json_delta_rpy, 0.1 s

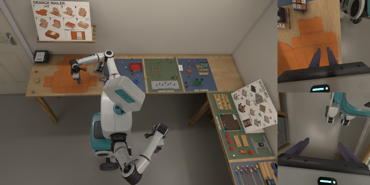R 303 -217 1064, 0 0 -100, 0 100 0, 128. L -284 440 877, 1 1 -100, 0 -100 -1, 27. Base. Camera 24 -581 2394, 13 50 -86, 99 -9 10

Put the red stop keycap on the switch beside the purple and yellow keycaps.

{"base": {"forward": -32.2, "left": 0.0, "turn_left": 0.0}}
